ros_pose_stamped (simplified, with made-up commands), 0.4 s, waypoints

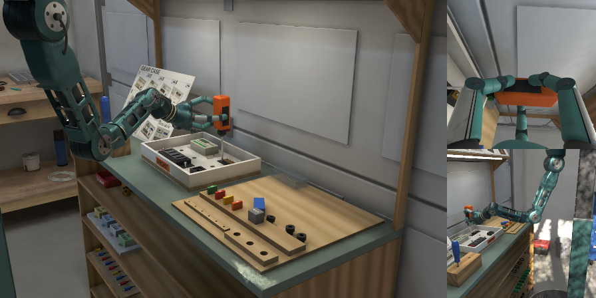R 636 147 1021, 95 -31 -3, -12 -45 89, 43, tips 0 -22 147, 20 11 148, -39 22 154. Base. Camera -148 -1057 1389, 52 79 -32, 83 -56 -1
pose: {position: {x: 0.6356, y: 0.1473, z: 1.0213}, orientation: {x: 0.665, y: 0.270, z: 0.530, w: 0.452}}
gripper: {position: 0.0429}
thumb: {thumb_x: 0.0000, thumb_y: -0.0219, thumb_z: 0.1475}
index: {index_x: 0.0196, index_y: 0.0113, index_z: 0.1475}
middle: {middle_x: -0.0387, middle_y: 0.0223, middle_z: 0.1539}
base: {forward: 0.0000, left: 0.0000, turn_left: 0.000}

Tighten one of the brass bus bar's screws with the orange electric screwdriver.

pose: {position: {x: 0.6337, y: 0.1467, z: 1.0234}, orientation: {x: 0.658, y: 0.284, z: 0.538, w: 0.443}}
gripper: {position: 0.0266}
thumb: {thumb_x: 0.0000, thumb_y: -0.0139, thumb_z: 0.1444}
index: {index_x: 0.0051, index_y: 0.0030, index_z: 0.1405}
middle: {middle_x: -0.0027, middle_y: 0.0013, middle_z: 0.1379}
